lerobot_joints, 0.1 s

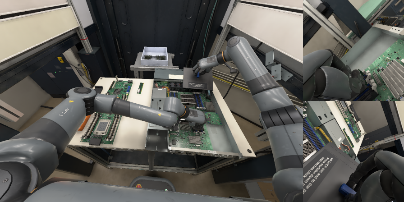R joints 57 48 -25 67 92 -77 -80, 728 -252 162, 43 5 -90, -1 100 5, 9, tips 17 33 123, 25 59 125, 6 59 124, -14 43 56. L joints 69 30 -87 109 50 -25 14, 416 -216 34, 11 -30 -95, 5 95 -30, 0, tips 37 -63 104, 25 -45 62, 6 -40 64, -13 -38 59. Torso joints 642. Base. Camera 128 7 535, 67 6 -74, 8 -100 0
{"right_j1.pos": 57.1, "right_j2.pos": 47.5, "right_j3.pos": -24.8, "right_j4.pos": 67.1, "right_j5.pos": 92.4, "right_j6.pos": -77.2, "right_j7.pos": -80.4, "right_grip.pos": 9, "right_thumb_x.pos": 16.7, "right_thumb_y.pos": 33.4, "right_thumb_z.pos": 123.3, "right_index_x.pos": 24.6, "right_index_y.pos": 59.1, "right_index_z.pos": 124.7, "right_middle_x.pos": 5.6, "right_middle_y.pos": 58.8, "right_middle_z.pos": 124.0, "right_ring_x.pos": -13.6, "right_ring_y.pos": 43.1, "right_ring_z.pos": 56.2, "left_j1.pos": 69.2, "left_j2.pos": 30.1, "left_j3.pos": -86.9, "left_j4.pos": 109.3, "left_j5.pos": 49.9, "left_j6.pos": -24.6, "left_j7.pos": 14.2, "left_grip.pos": 0, "left_thumb_x.pos": 37.1, "left_thumb_y.pos": -63.3, "left_thumb_z.pos": 104.4, "left_index_x.pos": 25.1, "left_index_y.pos": -45.2, "left_index_z.pos": 62.1, "left_middle_x.pos": 5.6, "left_middle_y.pos": -40.4, "left_middle_z.pos": 64.5, "left_ring_x.pos": -13.0, "left_ring_y.pos": -37.7, "left_ring_z.pos": 59.3, "t1.pos": 641.7, "forward.pos": 0.0, "left.pos": 0.0, "turn_left.pos": 0.0}

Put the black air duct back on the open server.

{"right_j1.pos": 57.0, "right_j2.pos": 47.7, "right_j3.pos": -24.8, "right_j4.pos": 67.6, "right_j5.pos": 92.3, "right_j6.pos": -77.2, "right_j7.pos": -80.1, "right_grip.pos": 0, "right_thumb_x.pos": 18.2, "right_thumb_y.pos": 47.3, "right_thumb_z.pos": 119.2, "right_index_x.pos": 24.6, "right_index_y.pos": 52.0, "right_index_z.pos": 122.4, "right_middle_x.pos": 5.6, "right_middle_y.pos": 52.5, "right_middle_z.pos": 121.4, "right_ring_x.pos": -13.5, "right_ring_y.pos": 43.2, "right_ring_z.pos": 56.3, "left_j1.pos": 72.1, "left_j2.pos": 32.3, "left_j3.pos": -85.0, "left_j4.pos": 112.7, "left_j5.pos": 51.5, "left_j6.pos": -27.2, "left_j7.pos": 15.1, "left_grip.pos": 0, "left_thumb_x.pos": 36.0, "left_thumb_y.pos": -58.3, "left_thumb_z.pos": 109.7, "left_index_x.pos": 25.2, "left_index_y.pos": -43.9, "left_index_z.pos": 61.3, "left_middle_x.pos": 5.6, "left_middle_y.pos": -40.0, "left_middle_z.pos": 65.1, "left_ring_x.pos": -12.8, "left_ring_y.pos": -37.7, "left_ring_z.pos": 59.2, "t1.pos": 642.0, "forward.pos": 0.1, "left.pos": 0.0, "turn_left.pos": 0.0}
